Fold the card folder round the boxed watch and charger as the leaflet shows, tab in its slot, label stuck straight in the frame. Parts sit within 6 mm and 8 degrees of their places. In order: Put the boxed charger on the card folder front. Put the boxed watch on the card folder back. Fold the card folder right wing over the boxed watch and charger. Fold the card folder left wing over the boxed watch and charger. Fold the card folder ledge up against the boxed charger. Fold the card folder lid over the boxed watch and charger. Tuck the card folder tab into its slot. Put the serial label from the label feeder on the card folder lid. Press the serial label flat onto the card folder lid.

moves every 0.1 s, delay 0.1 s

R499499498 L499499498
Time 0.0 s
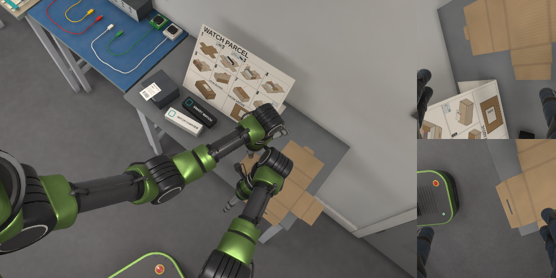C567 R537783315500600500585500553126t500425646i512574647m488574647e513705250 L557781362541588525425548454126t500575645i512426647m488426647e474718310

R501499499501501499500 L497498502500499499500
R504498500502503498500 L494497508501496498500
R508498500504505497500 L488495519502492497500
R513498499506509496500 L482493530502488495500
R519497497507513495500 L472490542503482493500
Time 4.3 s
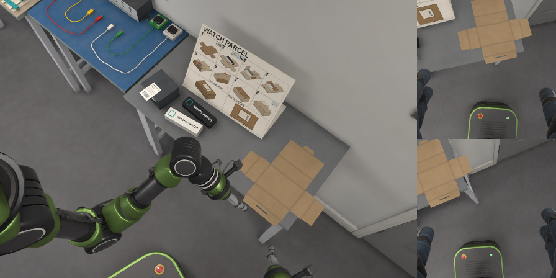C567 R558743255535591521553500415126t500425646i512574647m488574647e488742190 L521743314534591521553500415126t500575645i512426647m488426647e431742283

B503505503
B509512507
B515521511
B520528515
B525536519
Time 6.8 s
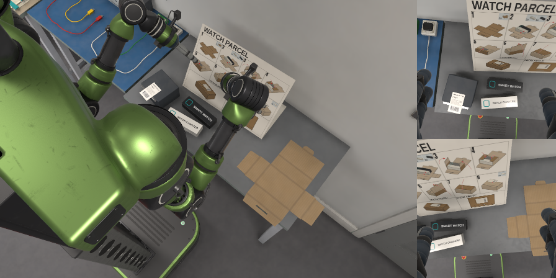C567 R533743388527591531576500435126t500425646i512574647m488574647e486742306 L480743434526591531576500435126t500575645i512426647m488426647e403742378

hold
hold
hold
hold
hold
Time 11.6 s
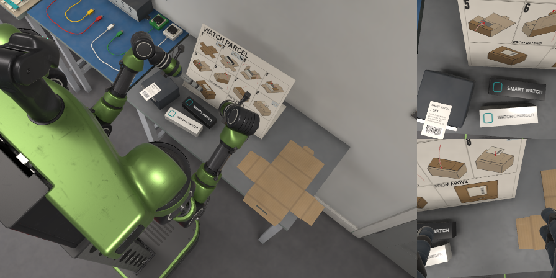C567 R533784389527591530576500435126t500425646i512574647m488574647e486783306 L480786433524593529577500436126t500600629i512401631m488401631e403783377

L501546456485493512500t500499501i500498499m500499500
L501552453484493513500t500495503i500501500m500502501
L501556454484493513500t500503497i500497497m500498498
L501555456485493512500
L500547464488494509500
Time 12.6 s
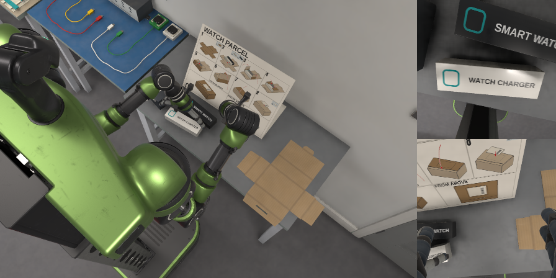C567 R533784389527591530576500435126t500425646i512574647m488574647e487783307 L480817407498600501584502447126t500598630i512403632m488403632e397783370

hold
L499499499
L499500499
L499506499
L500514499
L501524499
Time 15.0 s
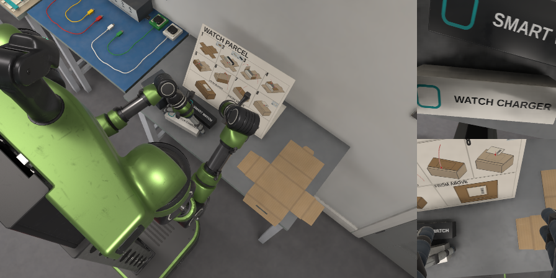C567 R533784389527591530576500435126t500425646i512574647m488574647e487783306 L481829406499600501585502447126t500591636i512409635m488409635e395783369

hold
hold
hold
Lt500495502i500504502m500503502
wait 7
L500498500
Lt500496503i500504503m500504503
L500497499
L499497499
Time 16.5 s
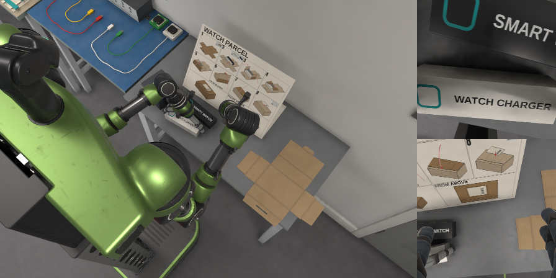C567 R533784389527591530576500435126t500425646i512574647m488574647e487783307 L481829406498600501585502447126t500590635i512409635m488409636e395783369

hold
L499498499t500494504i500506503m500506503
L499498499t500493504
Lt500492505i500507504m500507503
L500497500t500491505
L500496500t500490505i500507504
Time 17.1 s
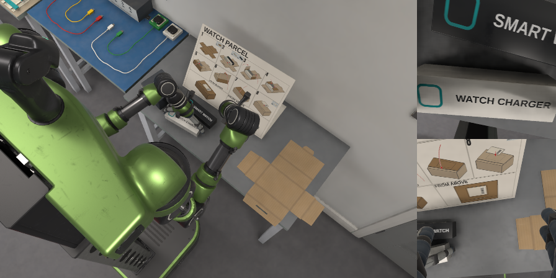C567 R533784389527591530576500435126t500425646i512574647m488574647e486783306 L481828406498600501585502447126t500590636i512411636m488411636e395783369

L500494500t500490505i500508504m500507504
L499488499t500490505i500509504m500508504
L498480499t500489506i500510505m500509505
L493469498501500499500
L486460496t500488506i500510505m500510505
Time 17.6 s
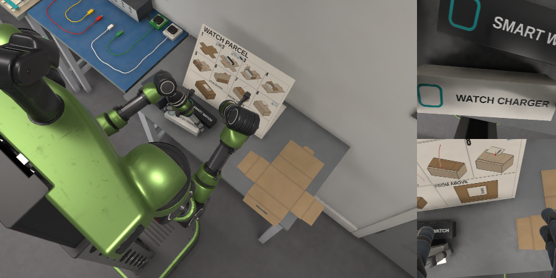C567 R533784389527591530576500435126t500425646i512574647m488574647e486783306 L481824406498600501585502447126t500588637i512412637m488412637e395783369

L475453494502501498500
L465451494502502498500t500486507i500512506m500511506
L458452499503503497500
L455456507503503497500t500485507i500513506m500513506
L461465522503504498500t500484507
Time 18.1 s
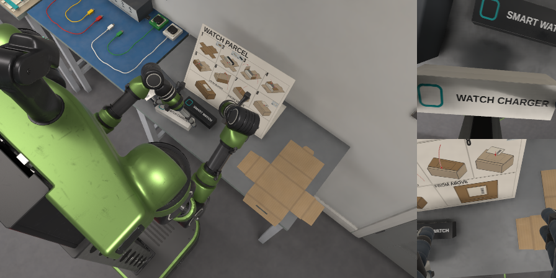C567 R533784389527591531576500435126t500425646i512574647m488574647e487783306 L470806405502600504584501445126t500588637i512412637m488412637e389783365

L470476536503504499500t500483508i500514507m500514507
L483490548502504500500
L494500554501503500500t500481508i500515507m500515507
L500506548
L502506536500502500500t500480508i500517507m500516507
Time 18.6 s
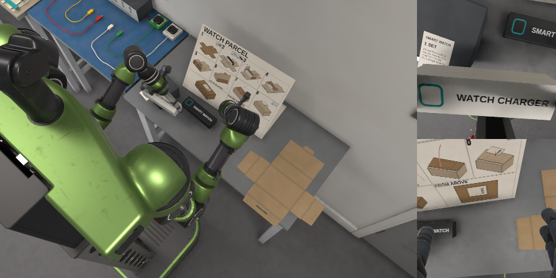C567 R533784389527591530576500435126t500425646i512574647m488574647e487783307 L461799421504600506581500441126t500587637i512413637m488413637e396783370

L501504521
L500502510
hold
hold
L500499500
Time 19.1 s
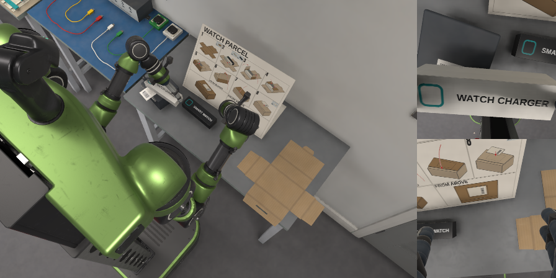C567 R533784389527591530576500435126t500425646i512574647m488574647e486783306 L462801428504600506580500440126t500587637i512413637m488413638e398783374

hold
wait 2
Rt500498499i500502499m500502499
Rt500491495i500509495m500509495
Rt500481489i500519489m500519489
Rt500477484i500524485m500524485
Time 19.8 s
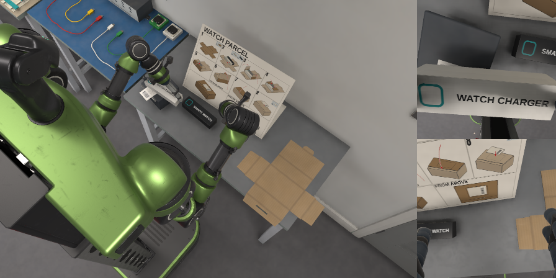C567 R533784389527591530576500435126t500416641i512582642m488582642e486783306 L462801428504600506580500440126t500587637i512413637m488413638e398783374

Rt500481486i500520486m500520486
hold
hold
hold
hold
R495502503499500501500t500501501i500499501m500499501
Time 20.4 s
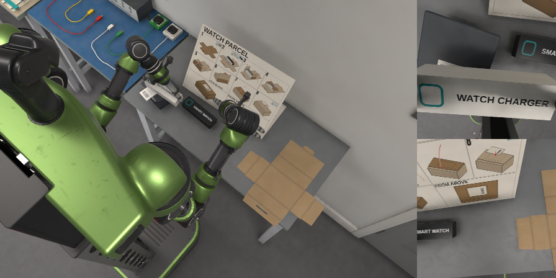C567 R533784389527591530576500435126t500397627i512601629m488601629e486783306 L462801428504600506580500440126t500587637i512413637m488413638e398783374

R489506508497500502500t500506505i500495504m500495504
R479513516495501504500t500501501i500499501m500499501
R471520523493501506500t500506504i500495503m500495503
R463527529491501508500t500511507i500491506m500491506
R459531532490501509500t500514509i500488507m500488507
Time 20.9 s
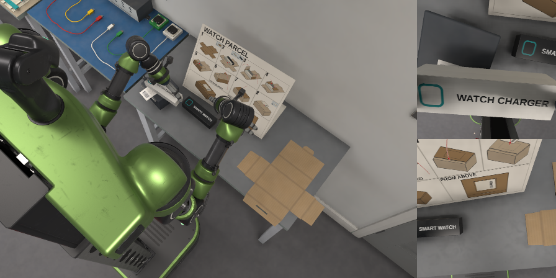C567 R525790395522595523575499434126t500405633i512595634m488595634e487782309 L462801428504600506580500440126t500587637i512413637m488413638e398783374

R456534534489501509500t500497497i500503498m500503498
R456537534489501509500
R457538534490501509500
R458540533490501509500
R460539531491501509500
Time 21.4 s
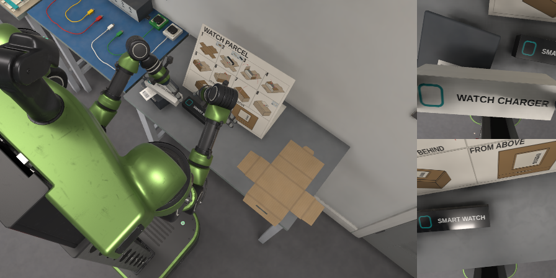C567 R508804409510599508574498433126t500404631i512597632m488597632e487781318 L462801428504600506580500440126t500587637i512413637m488413638e398783374

R464537527492501508500
R471530522494501506500
R479522516495501504500
R487513509497500503500
hold
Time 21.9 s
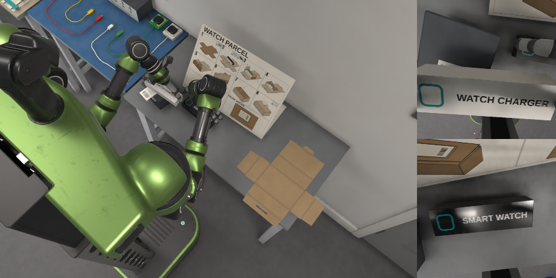C567 R497816417502600498574497432126t500404631i512598632m488598632e486779325 L462801428504600506580500440126t500587637i512413637m488413638e398783374

hold
R499500499
Lt500482508i500517508m500516507
hold
R500501499
R499507498
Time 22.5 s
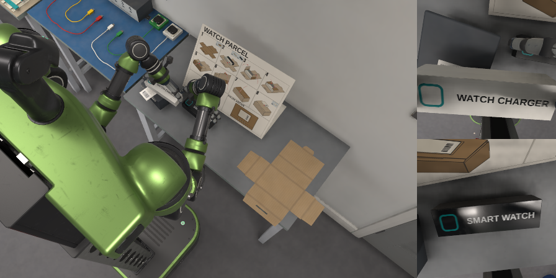C567 R497816418501600498574498433126t500404631i512598632m488598632e486779325 L462801428504600506580500440126t500587637i512413638m488413638e398783374

R499516498
R499527497
R499534497
R499531497
R499524498
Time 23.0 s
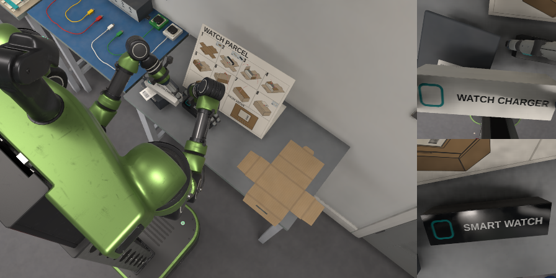C567 R496825417501600498574498433126t500404631i512598632m488598632e486779323 L462801428504600506580500440126t500587637i512413638m488413638e398783374

R499514498
hold
hold
hold
Rt500497498
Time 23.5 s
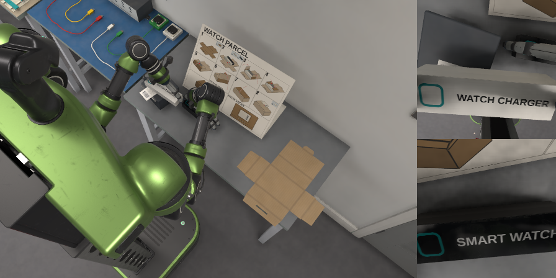C567 R496830417501600498574498433126t500402630i512598632m488598632e486780323 L462801428504600506580500440126t500587637i512413638m488413638e398783374

hold
Rt500504503i500497501m500497501
Rt500512509i500489507m500489507
Ri500488507m500488507
Rt500498498i500501499m500501499
Rt500501500i500500499m500500499
hold
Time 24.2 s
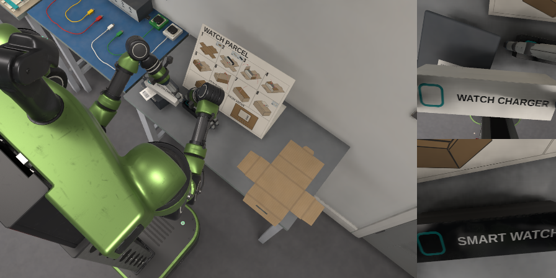C567 R496830417501600499574498433126t500405633i512593634m488593634e486780323 L462801428504600506580500440126t500587637i512413638m488413638e398783374

Rt500504503i500498502m500498502
Rt500505503i500497502m500497502
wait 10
R500499499
R500498499
hold
R500497500t500505503i500496502m500496502
hold
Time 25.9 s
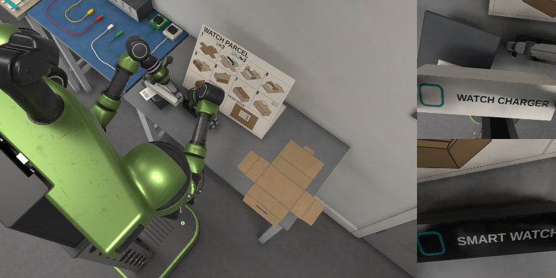C567 R496829417501600498574498433126t500407634i512592635m488592635e486780323 L462801428504600506580500440126t500587637i512413638m488413638e398783374

R500497500
hold
R500497499
hold
R499497499
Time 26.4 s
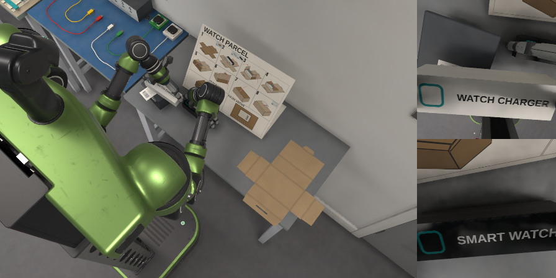C567 R496829417501600498574498433126t500408634i512591635m488591635e486780323 L462801428504600506580500440126t500587637i512413638m488413638e398783374

R499495499t500505503i500497502m500497502
R500490499i500496503m500496503
R501481498t500506503i500495503m500495503
R504472495t500506504m500495503
R512465488501501499500t500506504i500496503m500495503
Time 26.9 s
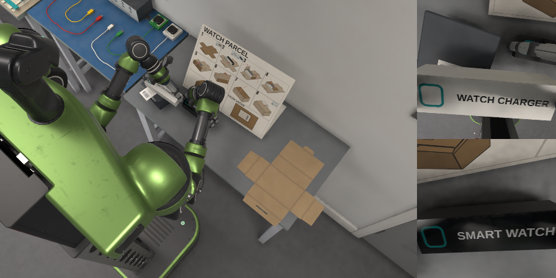C567 R497824417501600499574498433126t500413637i512587638m488587638e486779323 L462801428504600506580500440126t500587637i512413638m488413638e398783374

R522462479502501498500t500506503i500495503m500495503
R533464468503501498500t500507503i500494503m500494503
R542467459504501497500t500501502i500497503m500497503
R545473457t500502503i500500501m500496504
R533482468502501498500i500500501m500500501
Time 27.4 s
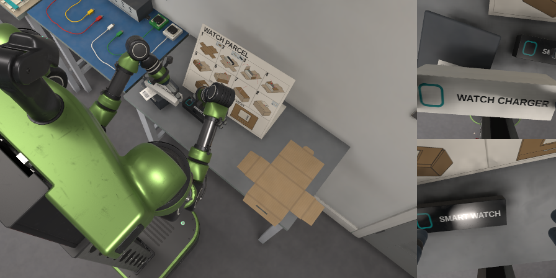C567 R509810405504600503573499432126t500419641i512582641m488581642e487781316 L462801428504600506580500440126t500587637i512413638m488413638e398783374

Ri500496502m500497502 Lt500483508m500517507
Ri500496503
Ri500500501m500499500
Rt500510504i500494502m500492503
R499499500t500495497i500503498m500504498
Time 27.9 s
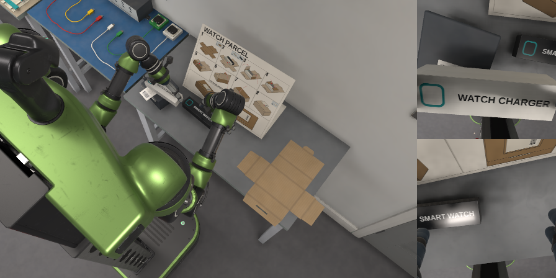C567 R514808401505600504573499431126t500423644i512579644m488577644e487781314 L462801428504600506580500440126t500588637i512414638m488414638e398783374

R495500503t500485490i500512491m500514491
R489501509499500501500t500477486i500520488m500521487
R479503518t500484489m500516490
R470507527498499502500
R464512532497499502500
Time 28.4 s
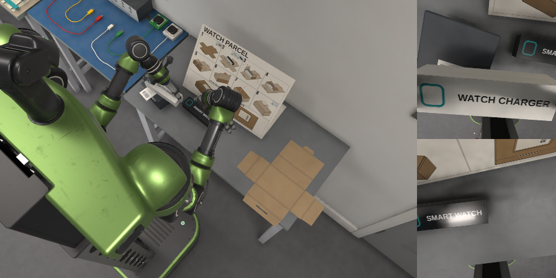C567 R509809406504600502573499431126t500402631i512597633m488597633e487781317 L462801428504600506580500440126t500588637i512414638m488414638e398783374

R462516533497499502500i500501499
R467516528498499502500
R475515521
R484510512499499501500
hold
